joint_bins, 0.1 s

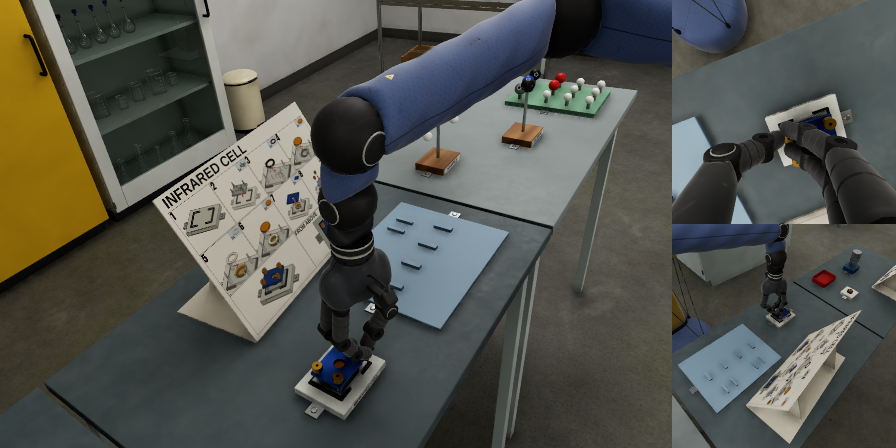R joints 96 -3 -97 72 -84 8 104, 796 227 56, 0 1 -100, 49 87 1, 0, tips 0 -10 176, 15 4 176, -15 11 178. Torso joints 622. Camera 491 718 684, 46 -69 -57, -86 -49 -10

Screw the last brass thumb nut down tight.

127 128 128 128 128 128 165 0 128 128 128 128 128 128 128 128 128 130
